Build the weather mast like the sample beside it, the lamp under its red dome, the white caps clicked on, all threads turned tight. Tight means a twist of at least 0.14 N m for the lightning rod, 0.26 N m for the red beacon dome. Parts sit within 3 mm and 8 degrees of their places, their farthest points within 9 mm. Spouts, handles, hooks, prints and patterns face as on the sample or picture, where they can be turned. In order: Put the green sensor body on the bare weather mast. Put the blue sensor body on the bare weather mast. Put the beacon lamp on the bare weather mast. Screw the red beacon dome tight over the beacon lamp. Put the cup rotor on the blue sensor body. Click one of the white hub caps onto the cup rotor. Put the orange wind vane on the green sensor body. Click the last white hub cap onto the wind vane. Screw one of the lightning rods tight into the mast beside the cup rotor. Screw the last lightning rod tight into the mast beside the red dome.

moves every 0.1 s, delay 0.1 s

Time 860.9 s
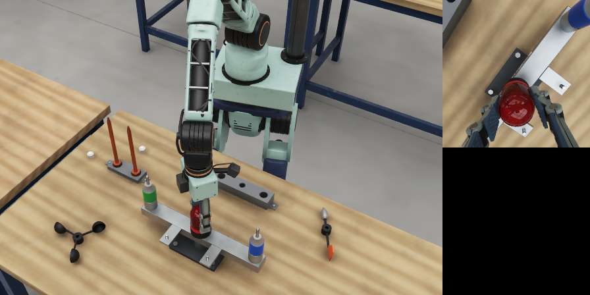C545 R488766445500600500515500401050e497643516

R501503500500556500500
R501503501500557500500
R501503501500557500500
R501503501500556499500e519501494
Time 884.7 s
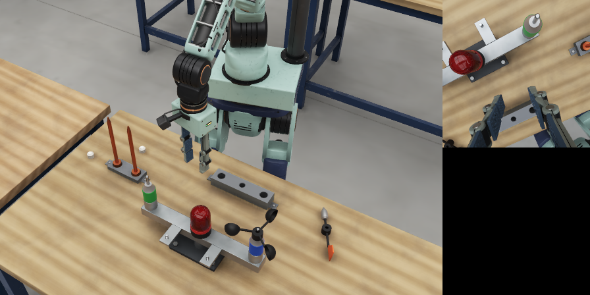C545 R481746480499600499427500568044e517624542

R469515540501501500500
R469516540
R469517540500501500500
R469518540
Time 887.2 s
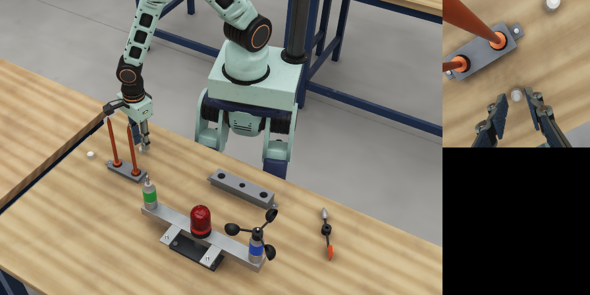C545 R438789536500600501430499572032e476639538

R500506500
hold
hold
R500500500500500500476
hold
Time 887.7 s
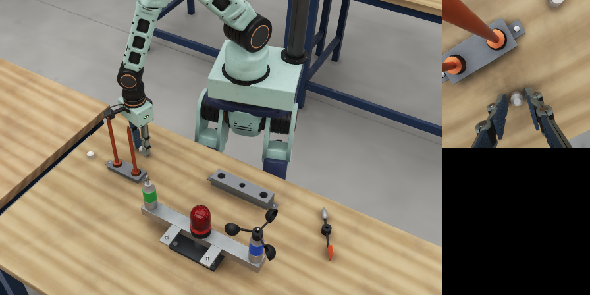C545 R438791536499600501430499572032e475640538

hold
hold
hold
hold
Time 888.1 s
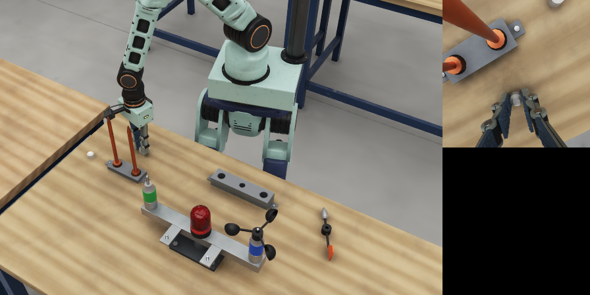C545 R438791536500600501430499572020e474640538

R500499500
R500494500
R502487499
R507477493
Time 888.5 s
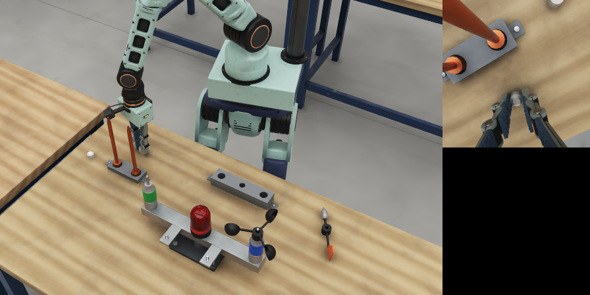C545 R438789536499600501431499572019e477638538

R512469485
R518466476
R523468470
R527470466
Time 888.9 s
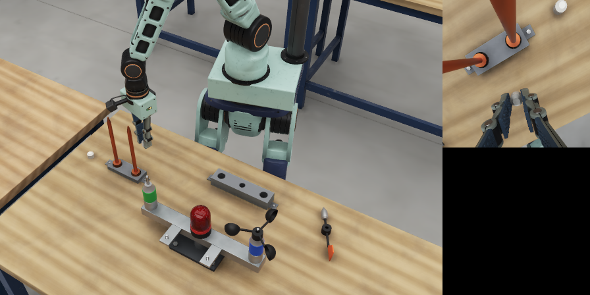C545 R444775528499600500431499572019e493630539

R528473465
R528475463
R528477463e527493504
R528477462e524495504
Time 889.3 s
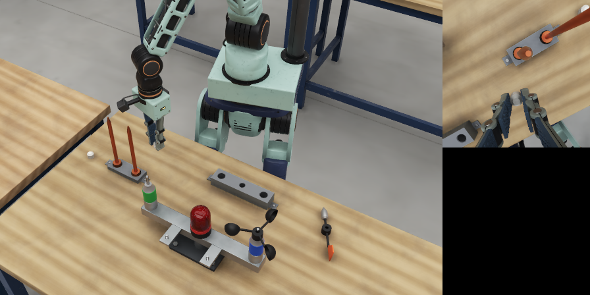C545 R456764512499600501430499572019e508625541

R528478462e519496504
R528480462
R529481461
R530481461
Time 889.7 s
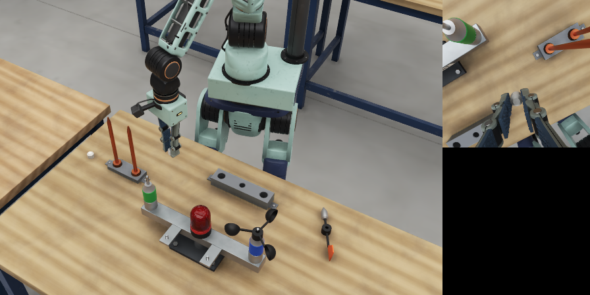C545 R469754495499600500431499572019e515624542

R530482460
R530483460
R530484460
R530484460
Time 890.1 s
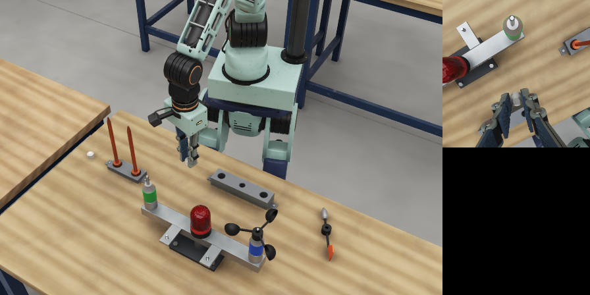C545 R482746477499600500431499572019e520625538

R530485460
R530486460
R530487460
R530488459
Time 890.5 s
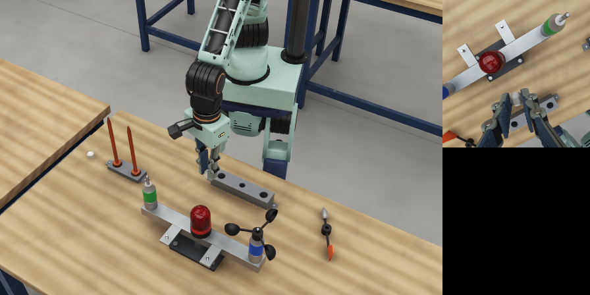C545 R496740459499600500430499572019e525629531

R531489458
R531491458
R531493458
R531496458
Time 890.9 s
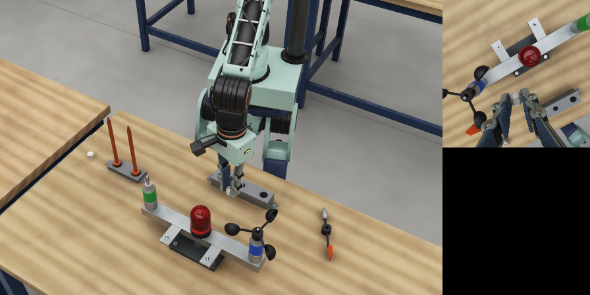C545 R509735441499600500430499572019e529636520

R529501459
R523509469
R515514480e509516485
R507514490
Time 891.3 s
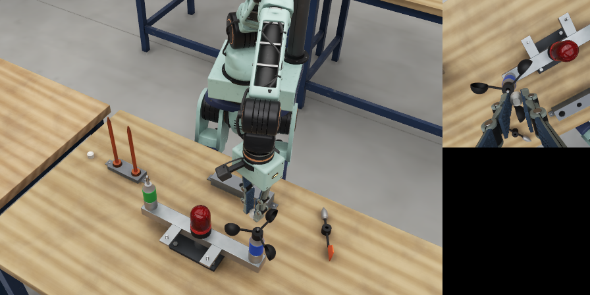C545 R521737425499600501430499572019e533646509

R501512497
R499507500499500500500
hold
hold
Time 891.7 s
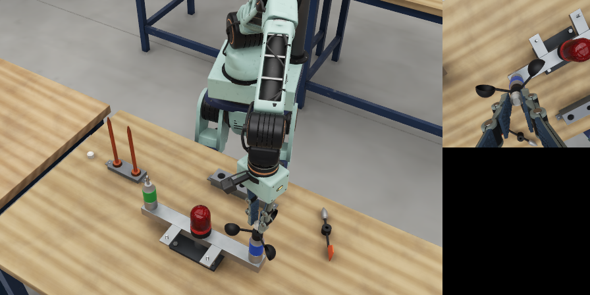C545 R521741424499600499430500572019e534647508

hold
hold
R500502501
R500504501
R500505500
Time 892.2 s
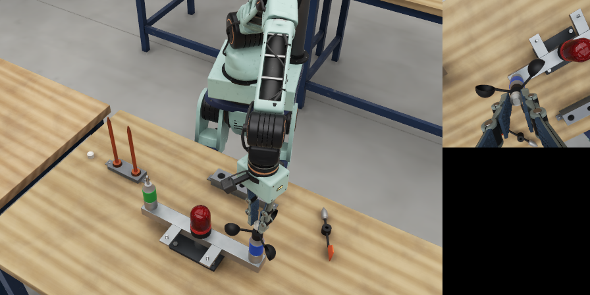C545 R522742424499600499430500572019e534647508

R500505500
R500506500
R500506500
R500506500
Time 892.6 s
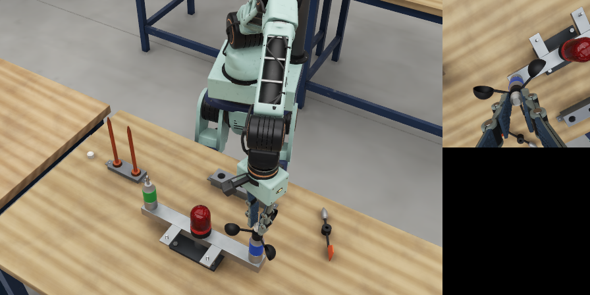C545 R522744424499600499430500572020e534647508

R500506500
hold
R500501500
hold
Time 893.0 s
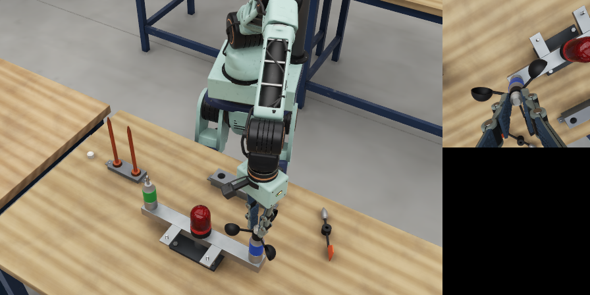C545 R522746424499600499430500572019e534648507

hold
R500503500
R500506500
R500511499
R500515499
R501517499
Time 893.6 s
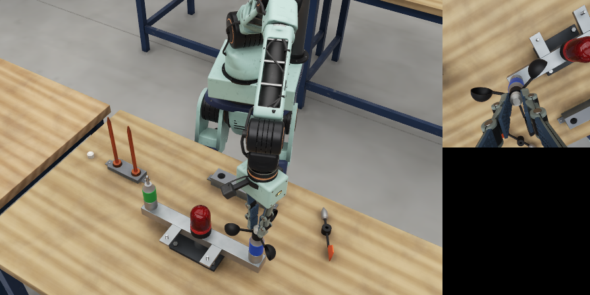C545 R521746424499600499430500572020e534648507

R501519499
R501517499
hold
R501510499
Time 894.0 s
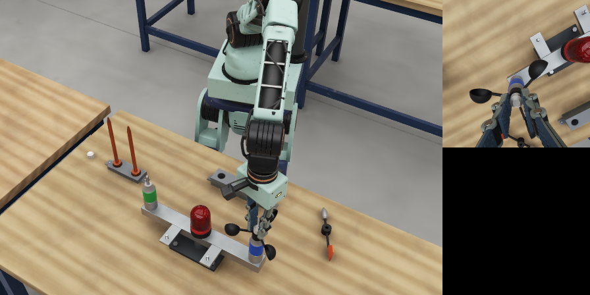C545 R521747424499600499430500572020e534648507

R501505499
R501501500
R501498500
R501497500
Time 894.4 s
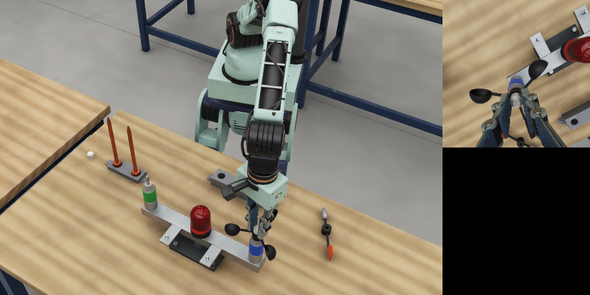C545 R521747424499600499430500572020e534648507

hold
hold
hold
R500499500500500500525
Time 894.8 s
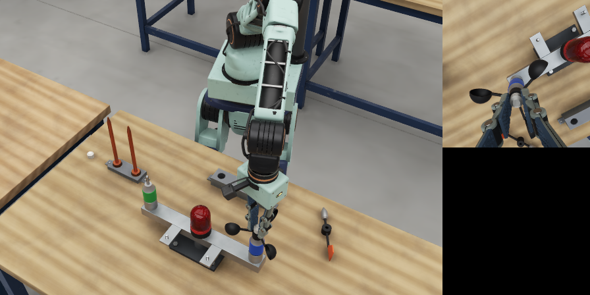C545 R522747424499600499430500572020e534648507

hold
R500500500
hold
hold
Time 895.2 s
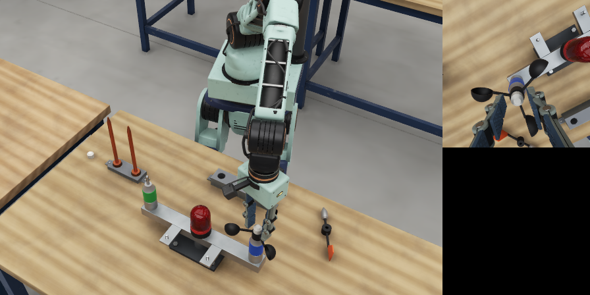C545 R522746424499600499430500572045e535648507

hold
R500499500
R500494500500499500500
R500487500500498500500
R502477502500495500500
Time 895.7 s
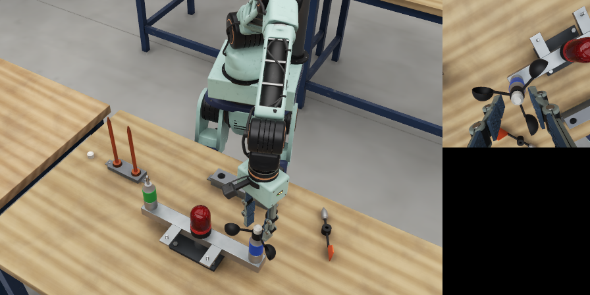C545 R522744424499600499429500571045e534647508

R507471505500492500500
R519474512500490500500
R532484520500489500500
R541495526501488500500
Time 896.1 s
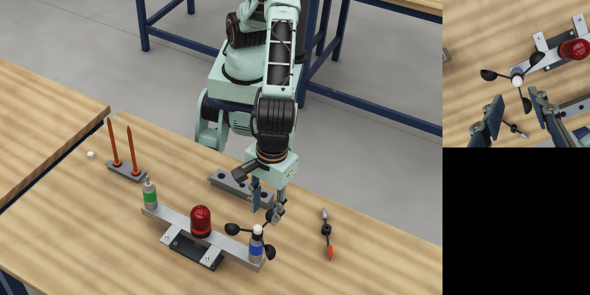C545 R530733429499600499420500560045e536640515

R543504528501487500500
R543511527500487500500
R541516526500487500500
R541521526501486500500
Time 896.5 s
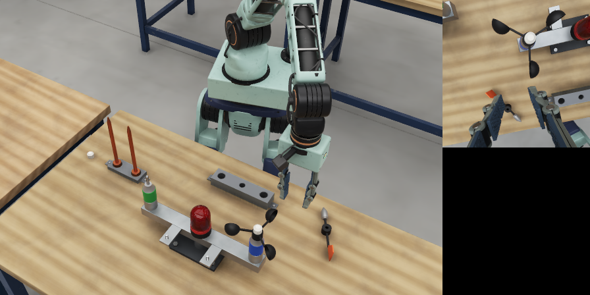C545 R549737441499600499410500543045e541635524

R538525524501487500500
R537530523500487500500
R534534521500487500500
R529539518500487500500
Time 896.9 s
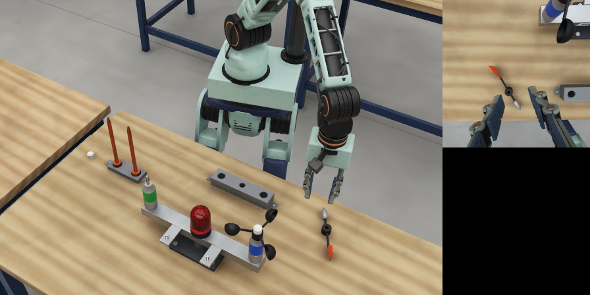C545 R565750451499600499403499524045e547636526

R524542515500487499500e515511492
R516542510500488499500
R510539506500490500500
R504529502500494499500
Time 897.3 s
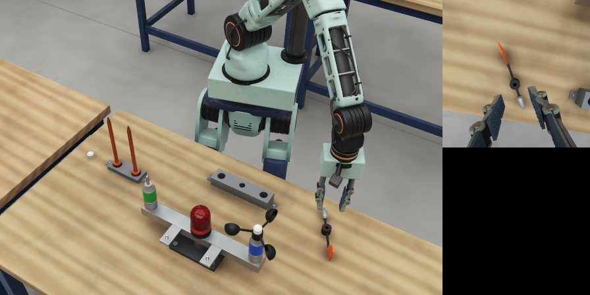C545 R573768455499600499400499506045e553641521

R501518501
R499507500500499500500
R500502500
R500500500500500500500
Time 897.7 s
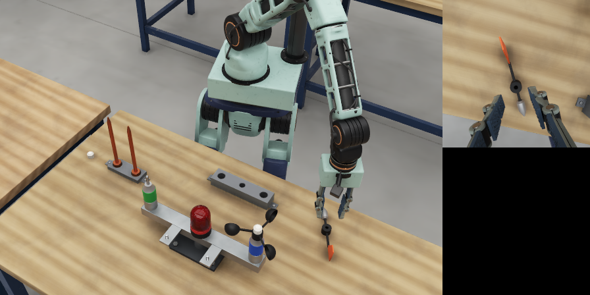C545 R573773456499600499400499503045e553644519

hold
R500500500500500500493
R501505500
R501510500
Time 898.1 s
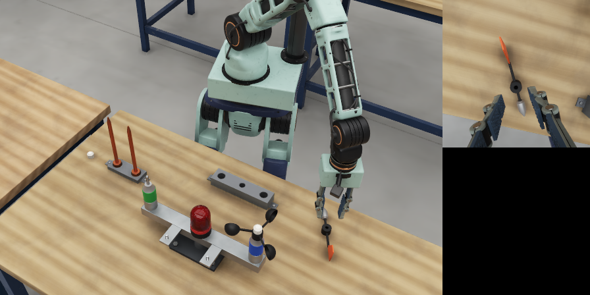C545 R573774456499600499400499503038e553644518

R500519500
R500526499
R500529499
R501528500
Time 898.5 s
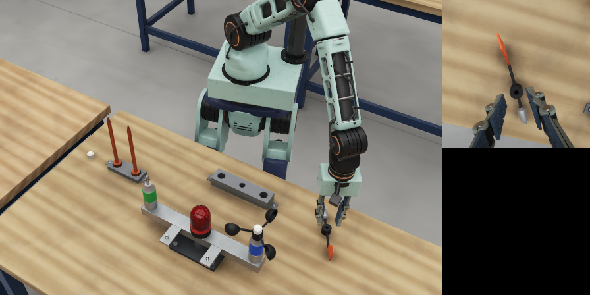C545 R573784455499600500400499503038e555649514

R500521500
R500513500
R500506500
hold
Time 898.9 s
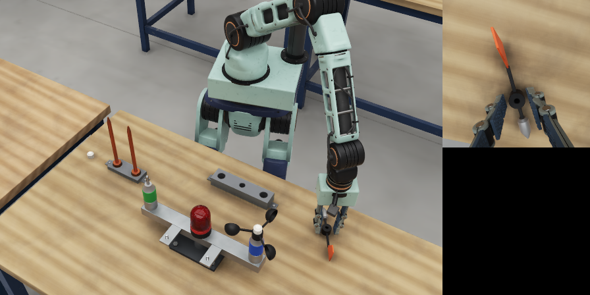C545 R573791456499600499400499503038e557653511

hold
R500499500500500499480
hold
hold
hold
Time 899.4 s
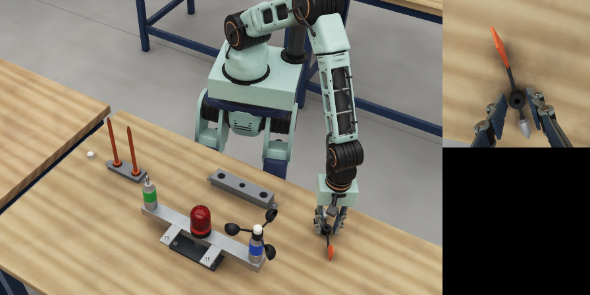C545 R573791456500600499400500503026e556653511

hold
hold
R500499500500500500492
R499494500500501500500
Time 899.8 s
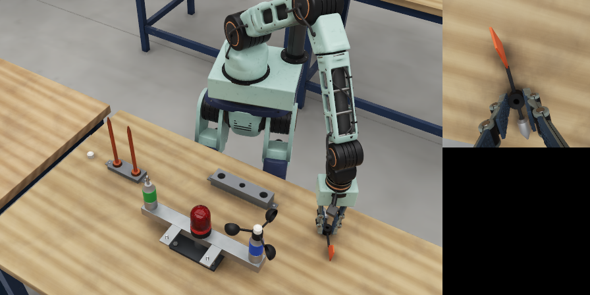C545 R573791456500600499400500503025e556653511

R498488502500502500500
R491479507500506500500
R483473513500510501500
R474469519500513501500
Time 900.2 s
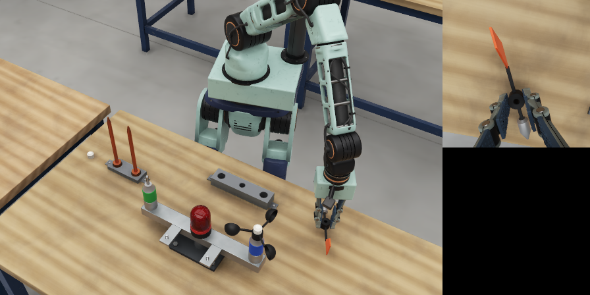C545 R569782458500600499401500512025e553646516

R467470523501514500500
R463472524501515500500
R460473523501515500500
R459475521501515501500
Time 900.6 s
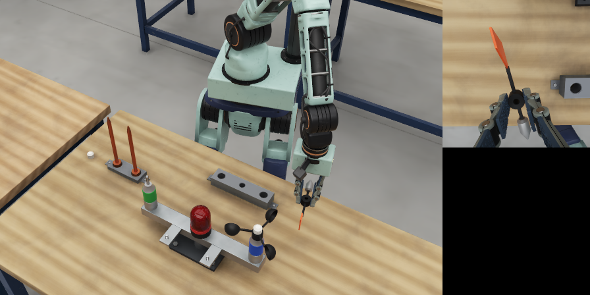C545 R554769468500600498406501534025e544633528

R457476520501515501500
R456477518501515501500
R455477516501515500500
R454478513501515500500
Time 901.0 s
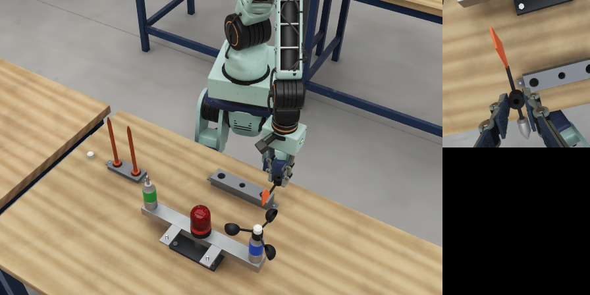C545 R534759477500600499416501555025e535625540

R452478510501516501500
R453479508501515501500
R452479505500515501500
R451480502500515501500
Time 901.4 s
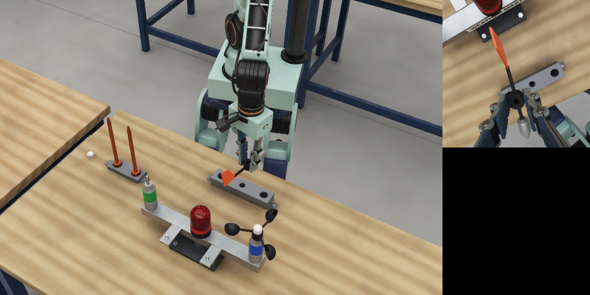C545 R513749481500600499432500573025e527622548

R450481499500515501500
R450482496501515501500
R450483493501516501500e496503490
R451485490500516500500e497505484
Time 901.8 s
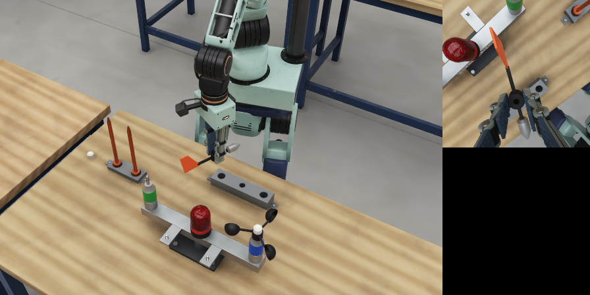C545 R491741480500600500451500587025e523622547

R452487487500515500500
R450488485500515501500
R450490482500515501500
R452494480499515501500
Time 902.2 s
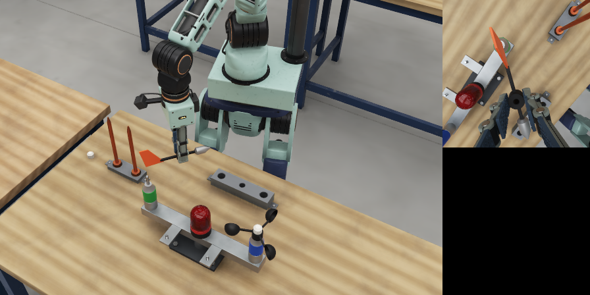C545 R469735474500600501472499596025e519626535

R454498479499515501500
R464506483499512501500
R477513488499509501500
R490515494499505501500
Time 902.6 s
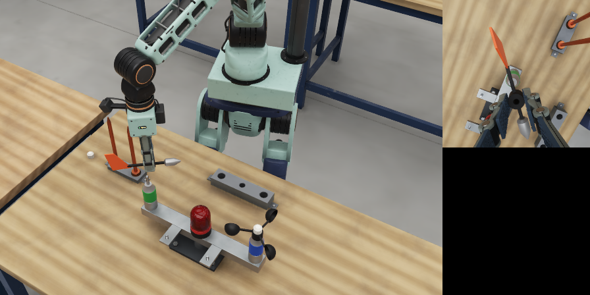C545 R453737466499600500490500600025e513634523

R497512498
R500506500500500500500
hold
R501500500
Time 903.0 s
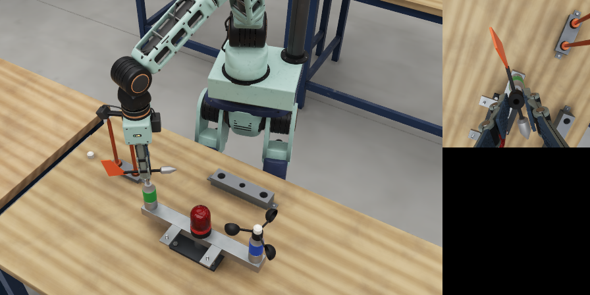C545 R453741466499600500492500600025e513635521

hold
hold
R500502500
R500505500
R500506500
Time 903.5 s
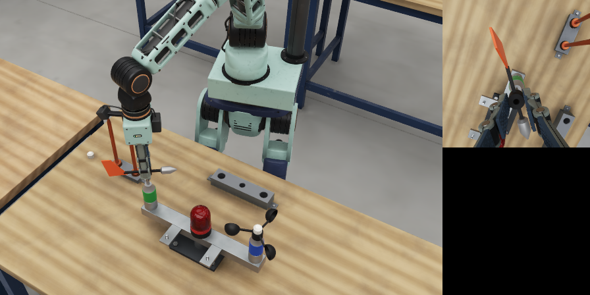C545 R453741466499600500492500600025e513635521

R500505500
R500505500
R499505500
R499505500
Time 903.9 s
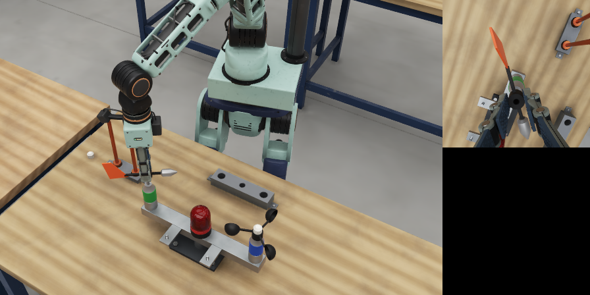C545 R453744466499600500491500600025e512636520

R500504500
R500504500
R500505500
R500505500
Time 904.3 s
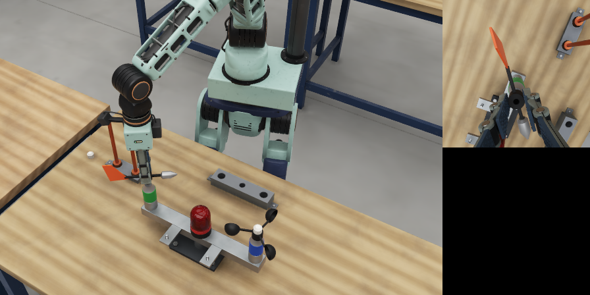C545 R453746466499600500491500600025e512637519

R500505500
R500505500
R500505500
R500505500
